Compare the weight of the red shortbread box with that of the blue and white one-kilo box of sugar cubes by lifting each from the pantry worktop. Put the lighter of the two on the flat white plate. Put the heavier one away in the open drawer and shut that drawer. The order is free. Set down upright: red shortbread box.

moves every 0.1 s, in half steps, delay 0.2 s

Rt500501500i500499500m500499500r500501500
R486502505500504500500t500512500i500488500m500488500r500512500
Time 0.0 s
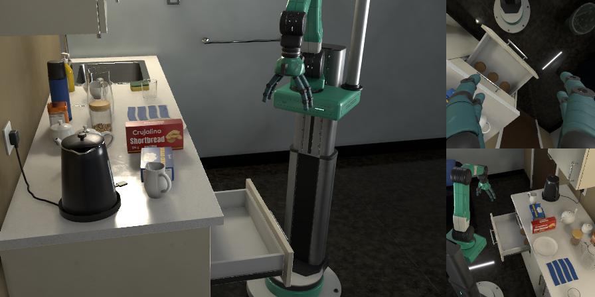C524 R554624616500600500585500447126t518426647i518574647m482574647r482426647e575528680

R465506514500508500500
R435512524500514500500t500510499i500489499m500489499r500510499
R412516533500518500500t500506499i500490499m500490499r500510499
R398518538500522500500t500506500i500491500m500491500r500509500
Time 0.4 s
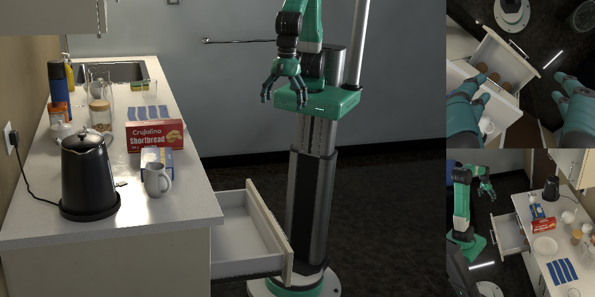C524 R551625617500600500583500445112t518436647i518564647m482564647r482436647e574528680

R394518540500524500500t500506500i500495500m500495500r500505500
R392518540500524500500i500499500m500499500r500501500
R392520540500522502500t500505501i500483500m500483500r500516500
R394520540500522502500t500501500i500498500m500498500r500502500
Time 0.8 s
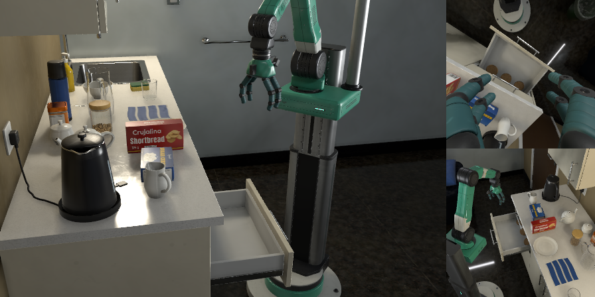C524 R529629625501600500573499432093t518445647i518554647m482554647r482446647e566529681

R396518540502524502500t500506500i500491500m500491500r500510500
R394518540502524502500t500501500i500507500m500507500r500494500
R394518540500524502500
R394520540500522500500t500498500
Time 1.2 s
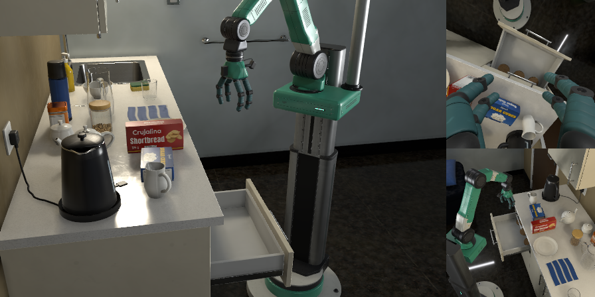C524 R508632633500600500561500421080t518450647i518546647m482546647r482454647e555532681

R394520540500522500500
R394520538500524502500
R394518538500524502500
R394518540500524502500
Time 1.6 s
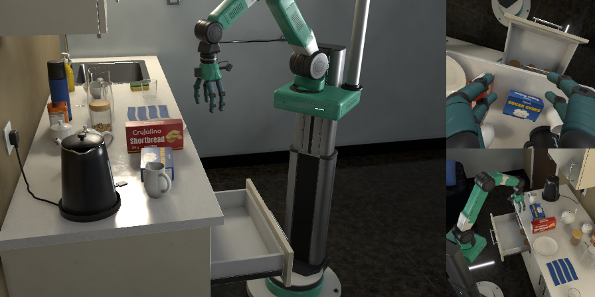C524 R486636641501600500548499412087t518448647i518552647m482552647r482449647e541538681

R394520540500522500500
R394522540500522500500
R394526538500518502500
R396532538500514502500
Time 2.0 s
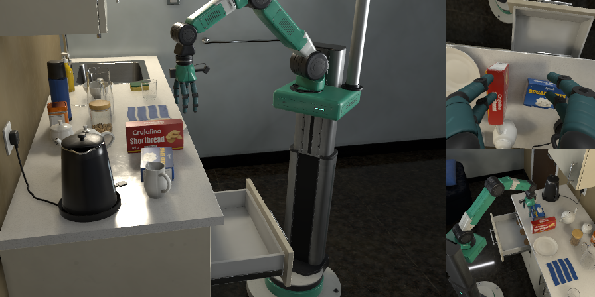C524 R465640649501600500533499406088t518448647i518552647m482552647r482449647e528547683

R400538538500510502500
R416536533500506502500
R435530524500504502500
R463518514
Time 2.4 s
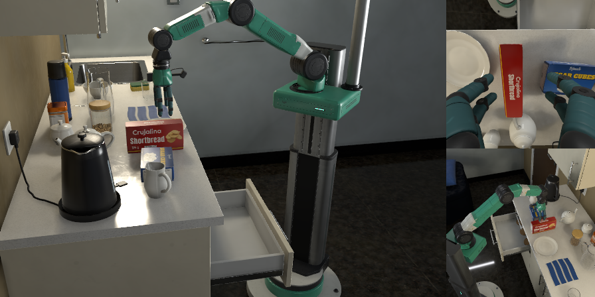C524 R446646656501600500524500403088t518448647i518552647m482552647r482449647e513562685

R484508505
hold
R500500500
hold
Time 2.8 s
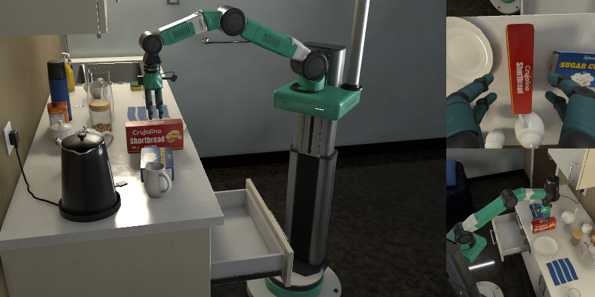C524 R437650660500600500523500403088t518448647i518552647m482552647r482449647e506571686

R500506500t500508500i500496500m500496500r500504500
R500522498
R500544498i500496500m500496500r500504500
R500566498t500501500i500496500m500496500r500505500
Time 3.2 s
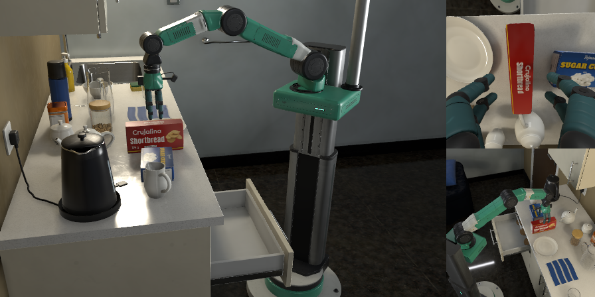C524 R437651660500600500523500403082t518452647i518550647m482550647r482450647e506571686

R498576500i500496500m500496500
R500568500i500495500m500495500r500505500
R500552500t500501500i500495500m500495500r500505500
R500526500t500503500i500495500m500495500r500505500
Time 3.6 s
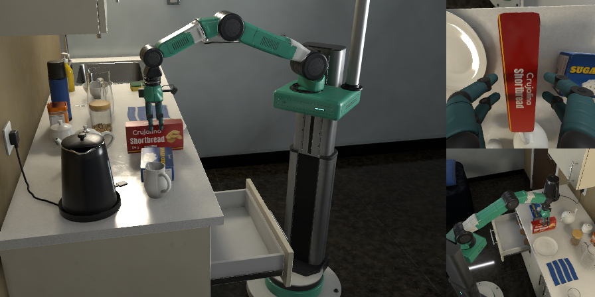C524 R437664659500600500523500403074t518455647i518545647m482545647r482455647e504576685

R500508500t500504500i500495500m500495500r500505500
Rt500504500i500495500m500495500r500505500
R500500500t500505500i500495500m500495500r500505500
Rt500505500i500495500m500495500r500505500
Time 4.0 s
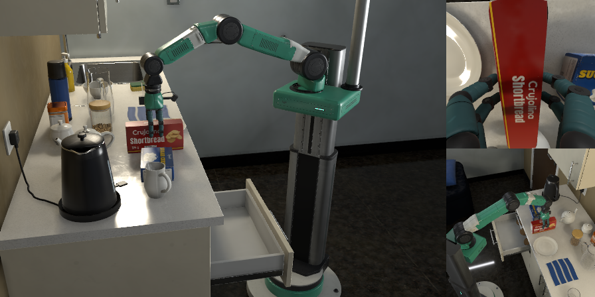C524 R437669659500600500523500403066t518458647i518540647m482540647r482461647e503579684

Rt500505500i500495500m500495500r500505500
Rt500505500i500495500m500495500r500505500
Rt500505500i500495500m500495500r500501500
Rt500505500i500500499m500500499
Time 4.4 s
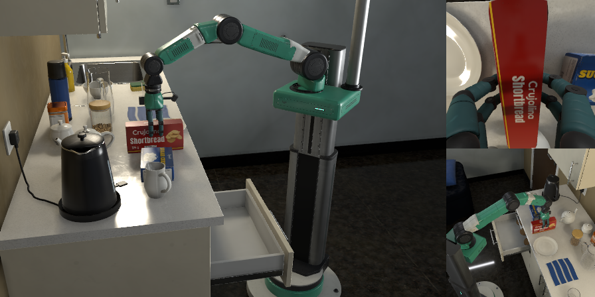C524 R437669659500600500523500403055t518464647i518535647m482535647r482466647e503579684

Rt500503499i500495499m500495499r500506499
R500502500t500507498i500488497m500488497r500513497
R500496500t500510497i500482496m500482496r500518496
R500478500
R500454500t500510498
R500430500
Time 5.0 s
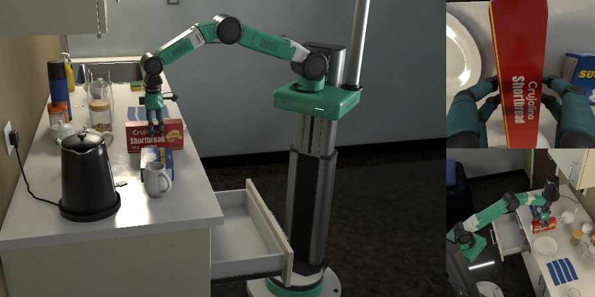C524 R437669659500600500523500403049t518467646i518533646m482533646r482467646e503579684

R500420500
R500428500
R500448500
R500472500
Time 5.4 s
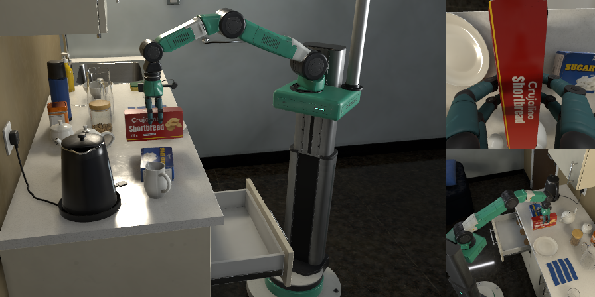C524 R437655659500600500523500403049t518467646i518533646m482533646r482467646e505574685

hold
hold
hold
hold
R501498522
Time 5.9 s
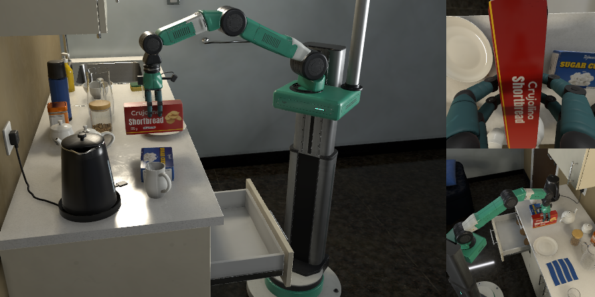C524 R437650659500600500523500403049t518467646i518533646m482533646r482467646e506572686

R503498546
R503498578
R504498596
R502498606
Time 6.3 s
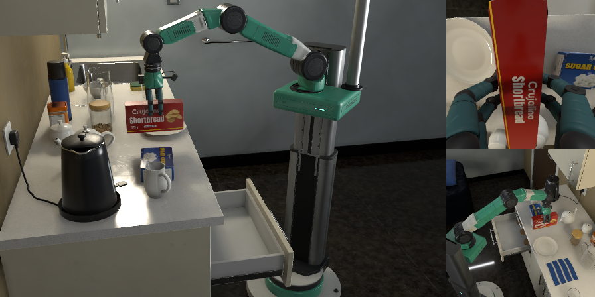C524 R437650665500600500523500403049t518467646i518533646m482533646r482468646e507570688

R502498606
R502498608
R504500606
R504512600
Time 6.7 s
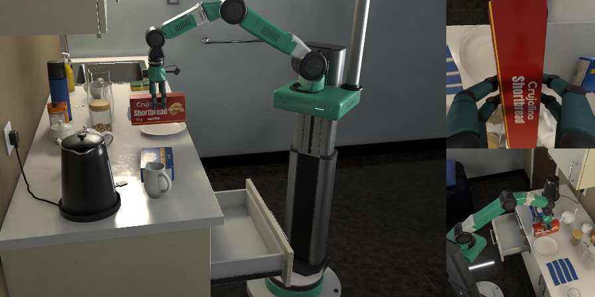C524 R438650686500600500523500403049t518467646i518533646m482533646r482468646e508563699

R503532586
R501552558
R500560528
R501554510
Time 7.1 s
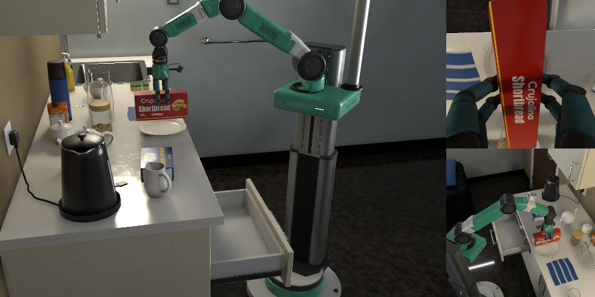C524 R438653703500600499523500403049t518467646i518533646m482532646r482468646e508561710

R500536502
R502516500
hold
hold
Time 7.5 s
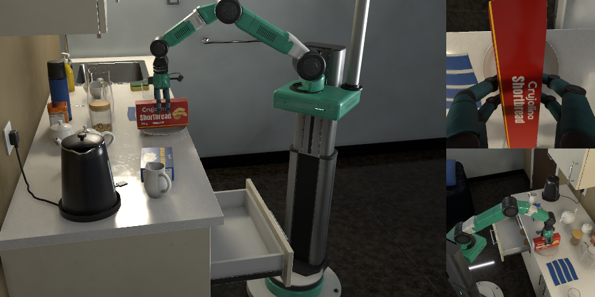C524 R438664707500600500523500403049t518467646i518533646m482533646r482468646e505565712

R500500500
Rt500507499i500488498m500488498r500512498
R500502500t500503500i500496500m500496500r500504500
Rt500499500i500501500m500501500r500499500
Rt500497500i500503500m500503500r500497500
R500498500t500495500i500505500m500505500r500495500
R500478500t500483500i500517500m500517500r500483500
R500450500t500474500i500527500m500527500r500473500
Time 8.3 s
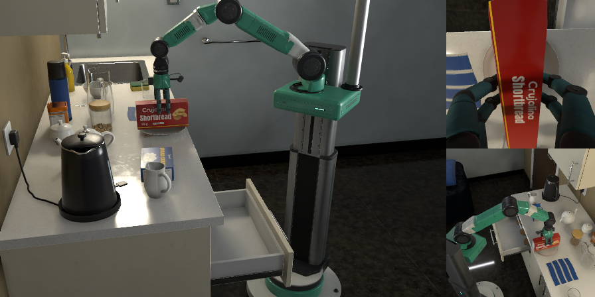C524 R438664707500600500523500403055t518465647i518535646m482535647r482465647e505565711

R500418498t500467500i500534500m500534500r500466500
R501402490500496500500t500478500r500475499
R502416466498484500500t500490500
R503446442496472502500t500495499
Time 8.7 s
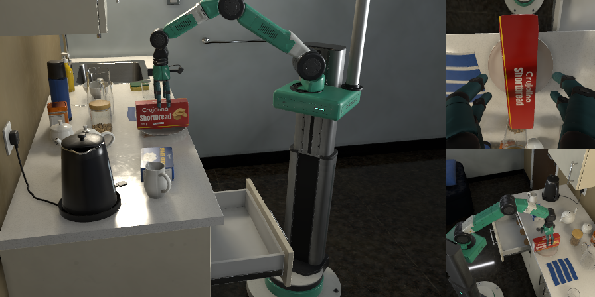C524 R439655707500600500523500403107t518438647i518561648m482561648r482439648e507561712

R506480428496464502500t500497499
R506502426496462502500t500499500
R506514426494460502500
R505516424494460502500t500501500
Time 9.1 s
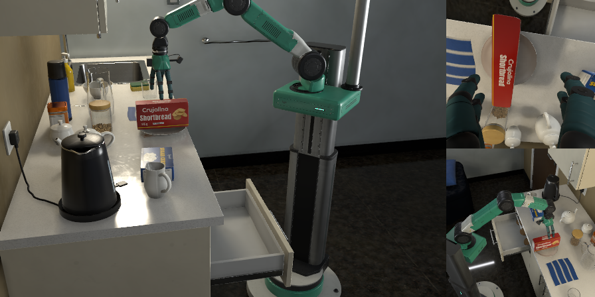C524 R439643696498600498542498409126t518425646i518574647m482574647r482426647e511556707

R505516424494462504500
R505516424494462504500
R506516426494462504500
R506516426494462502500
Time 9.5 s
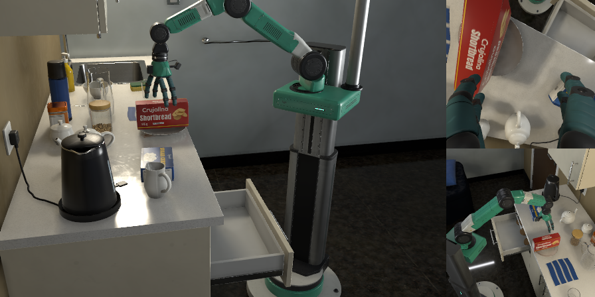C524 R440646680497600493565497424126t518426647i518574647m482574647r482426647e511558700

R504516426494462502500
R505514424494462502500
R505514424494462504500
R506516426494462504500
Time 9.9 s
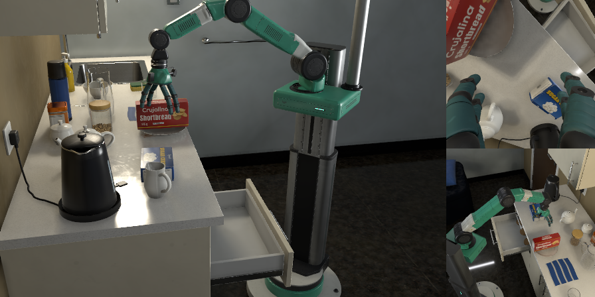C524 R441649665498599489583496444126t518426646i518574647m482574647r482426647e511561694

R505516424494462504500
R505516424494462502500
R506514426494462504500
R505516424494462504500
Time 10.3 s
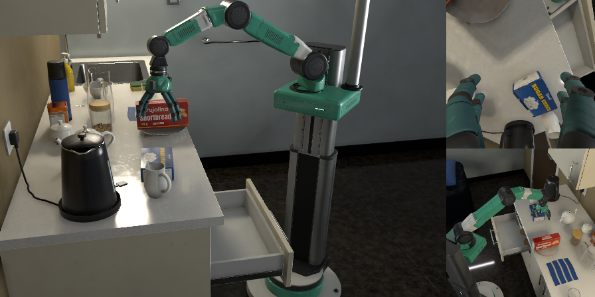C524 R443652649499599485595496468126t518426646i518574647m482574647r482426647e510565686

R505518420494462504500
R505524416494462502500
R506532405494464502500
R506536403496470502500
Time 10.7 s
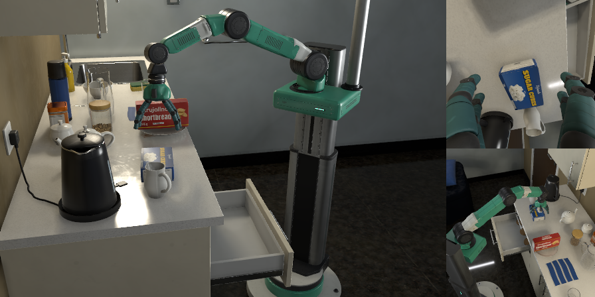C524 R444656633501598482600498495126t518426646i518574647m482574647r482426647e509573678

R505536418498480502500
R505530442498490502500
R502516470
hold
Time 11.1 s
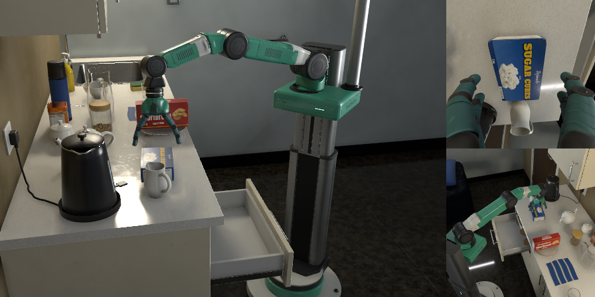C524 R445663616503598480599499514126t518426646i518574647m482574647r482426647e507589668

hold
hold
hold
R498516502
R498534502
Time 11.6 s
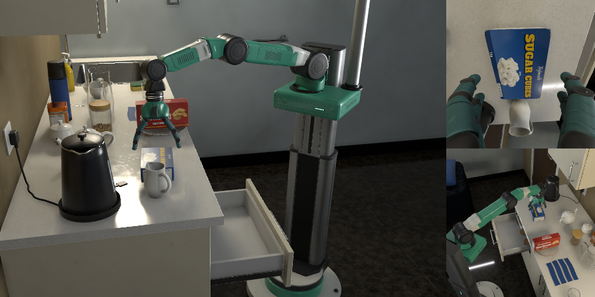C524 R445664613503598480599500514126t518426646i518574647m482574647r482426647e507593666

R498554502
R498558502500498500500
R498552502
R498538500
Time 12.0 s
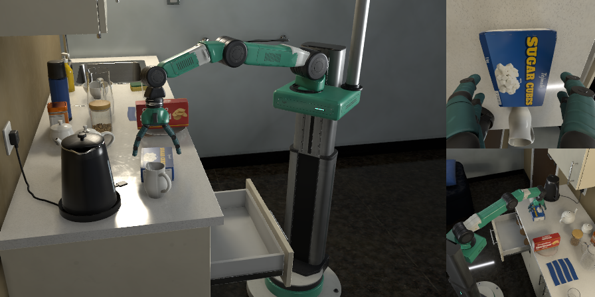C524 R445671613503598480599500514126t518426646i518574647m482574647r482426647e506595666

R500522500
R500508500
hold
hold
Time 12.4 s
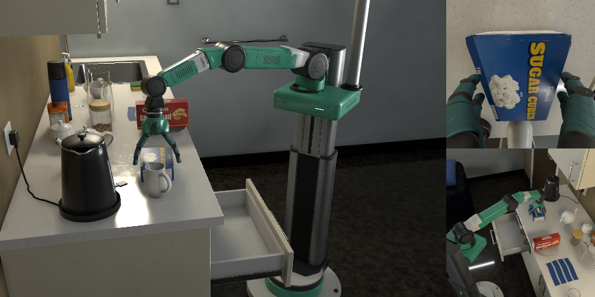C524 R445678614503598480599500515126t518426646i518574647m482574647r482426647e505600665

hold
Rt500505500i500495500m500495500r500505500
hold
Rt500505500i500496500r500505500
Rt500504500i500496500m500496500r500504500
Ri500496500m500496500r500505500
Rt500503500i500496500m500496500r500504500
Rt500503500i500496500m500496500r500504500
Rt500503500i500496500m500496500r500504500
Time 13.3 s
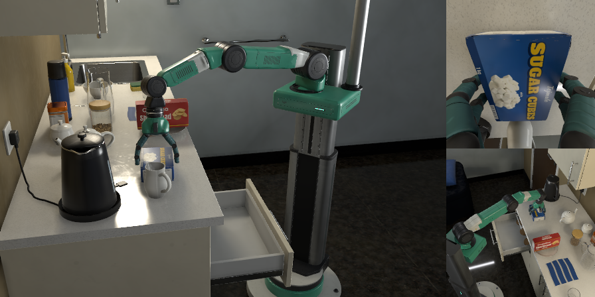C524 R445678614503598480599500515115t518434647i518565647m482565647r482435647e505600665

Rt500503500m500496500r500499500
Rt500501500i500501500m500501500r500501500
Rt500509502i500485502m500486502r500516502
Rt500520502i500469501m500469501r500533501
Rt500529501i500457498m500456498r500544498
Rr500543499
R500490500
R500470500
R500442500
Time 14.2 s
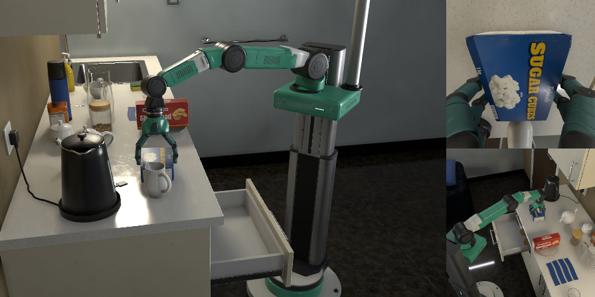C524 R445678614503598480599500515106t518439647i518561647m482560647r482439647e505600665

R500412500
R500404502
R500420502
R500448502
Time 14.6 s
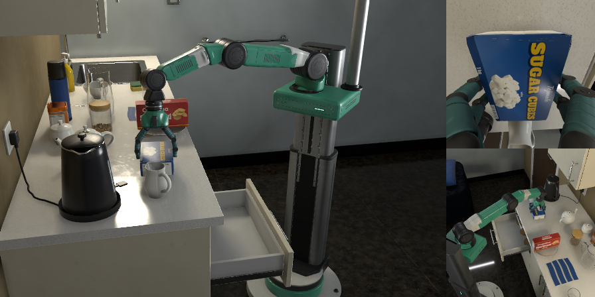C524 R445670613503598480599500515106t518439647i518561647m482561647r482439647e506596666

hold
R502488502
hold
hold
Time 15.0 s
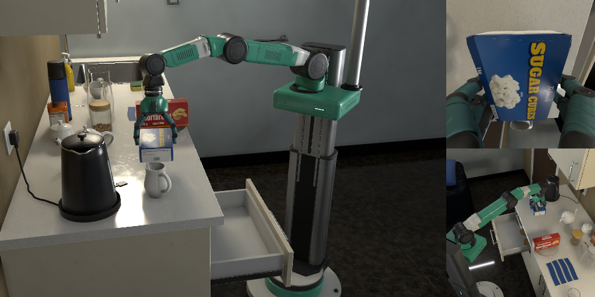C524 R445659614503598480599500515106t518439647i518561647m482561647r482439647e507592666

hold
hold
R512492501500508500500
R526492502500516500500
R544490503500526500500
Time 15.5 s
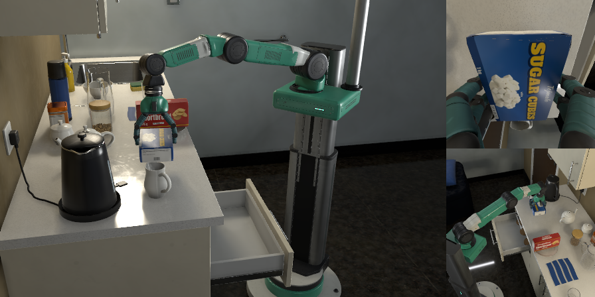C524 R445660614503598480599500515106t518439647i518561647m482561647r482439647e507592666

R556490503500532500500
R562490502500536500500
R562492504500538500500
R562492504500538500500
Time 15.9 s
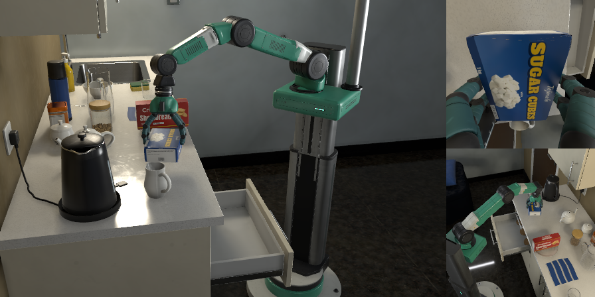C524 R454660614499598479600500495106t518439647i518561647m482561647r482439647e513577667

R564492506500538500500
R564492504500536500500
R562492504500536500500
R562492502500538500500
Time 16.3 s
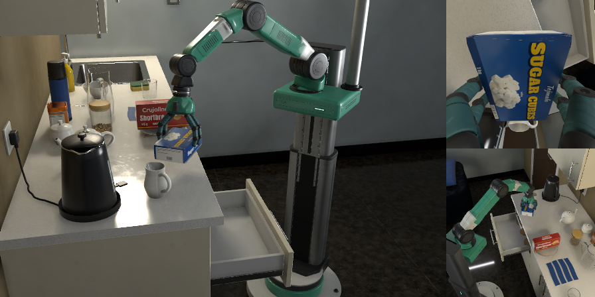C524 R466660614494598480595500469106t518439647i518561647m482561647r482439647e522564667

R562492502500538500500
R564492502500538500500
R564492504500538500500
R562492502500536500500
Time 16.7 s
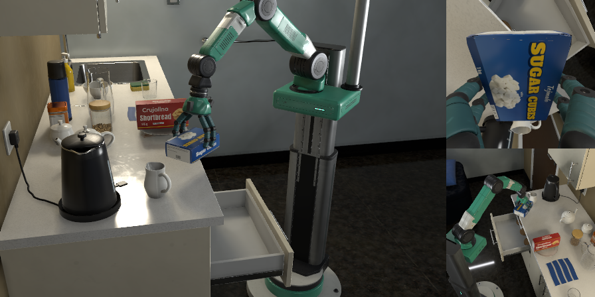C524 R477660615489598482585500448106t518439647i518561647m482561647r482439647e530555667

R562494502500536498500
R562498502500538498500
R562504504500538500500
R562512502500538500500
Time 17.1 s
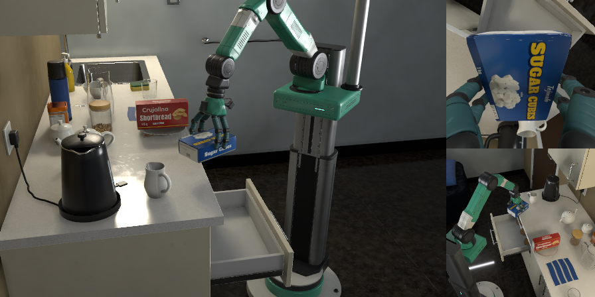C524 R490660615485598486566500425106t518439647i518561647m482561647r482439647e538549666

R562520502500538498500
R560534502495534490500
R558550505487528483500
R548564505483522483500
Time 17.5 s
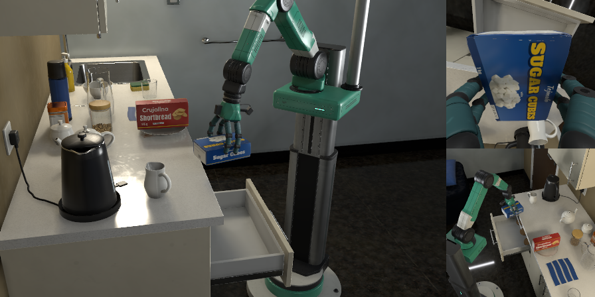C524 R503664615482598490544499410106t518439647i518561647m482561647r482439647e545547663

R534572506481520489500
R524580505484516497500
R514592503490510507500
R508588502497504510500
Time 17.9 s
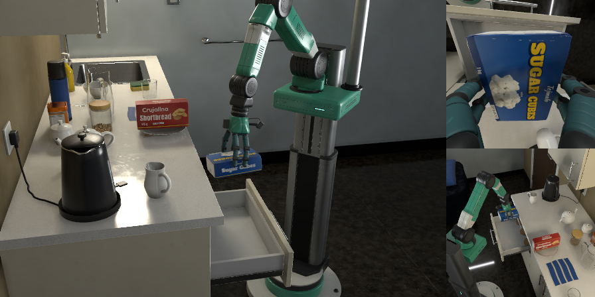C524 R512679616489598481528485405106t518439647i518561647m482560647r482439647e543551659

R504566500500502508500
R500540502502500506500
R500530504504500506500
R502530504
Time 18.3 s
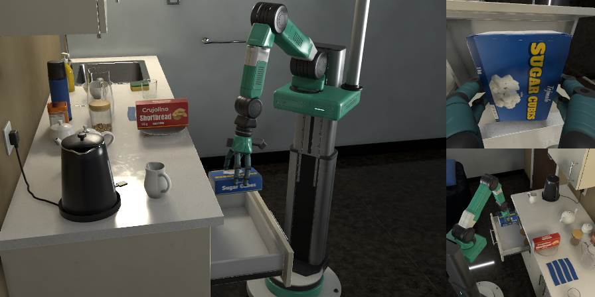C524 R513696616484596479526484405106t518439647i518561647m482560647r482439647e539563651

R502530500506502504500
R502542500506502504500
R502570500510502503500
R502598500512502503500
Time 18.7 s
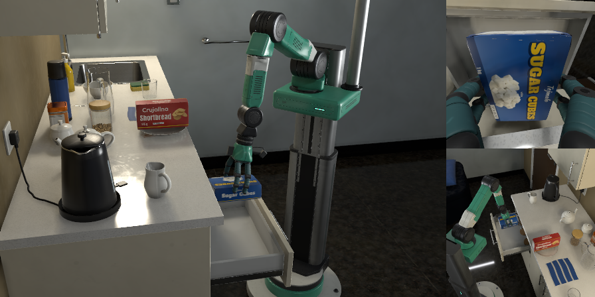C524 R513703616481597483526488404106t518439647i518561647m482561647r482439647e538569647

R500608498512502501500
R498606498510502499500
R494602498510502497500
R492600498
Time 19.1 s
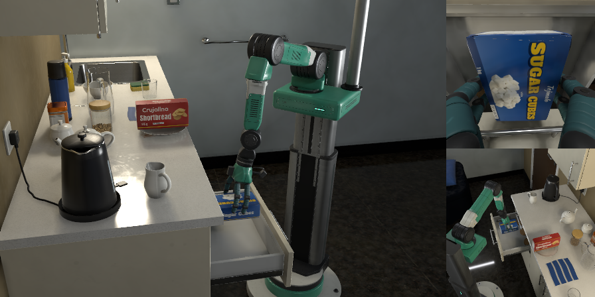C524 R513724616479597491524496403106t518439647i518561647m482561647r482439647e537587639

R494590496
R496570498500500500500
R498546498
R498522498
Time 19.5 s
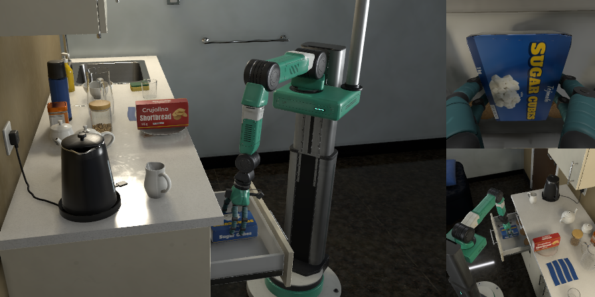C524 R511745616480598495524500403106t518439647i518561647m482561647r482439647e534608635

R500506498
hold
R500496500
hold
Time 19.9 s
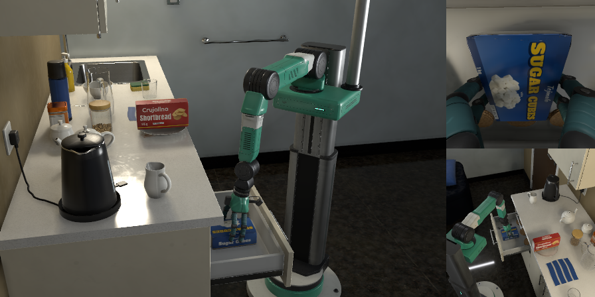C524 R511750616480598495524500403106t518439647i518561647m482561647r482439647e534615634

R500502500500502500500t500521501i500466500m500465500r500534500
Rt500508501i500487502m500487502r500513502
R500502500t500499500i500501500m500501500r500499500
R500502500500500500500t500497500i500503500m500503500r500497500
Rt500496500i500505500m500505500r500496500
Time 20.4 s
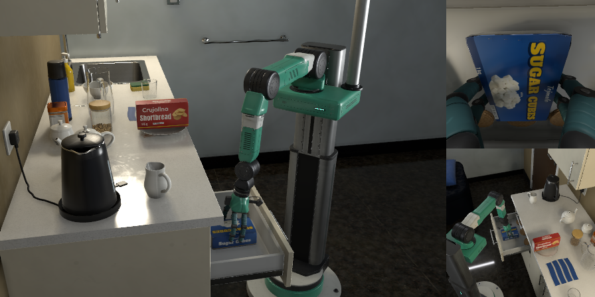C524 R511750616480598495523500403107t518438647i518561647m482561647r482438647e534616634

Rt500491501i500512500m500512500r500489500
R500498500t500490500i500510500m500510500
R500476500r500494500
R500450500t500498499
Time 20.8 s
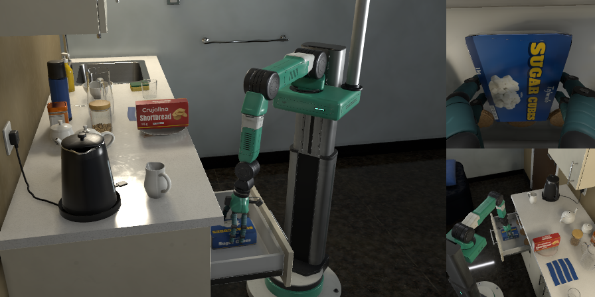C524 R511750616480598495523500403126t518430647i518572647m482571647r482429647e534616634

R500418500498502502500
R506398504496504506500
R526394506498506508500
R553406513500506508500
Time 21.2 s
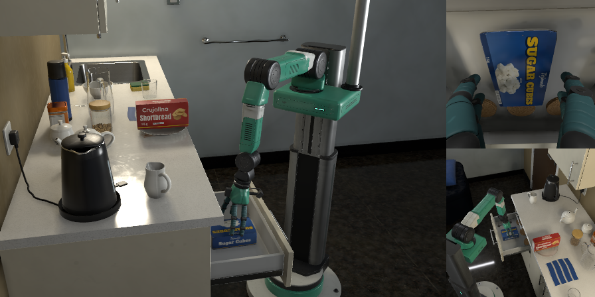C524 R511741615480598495523500403126t518426647i518575647m482574647r482426647e534607635

R583438519504502508500
R604468526504498508500
R616492529504496508500
R614498527500496506500
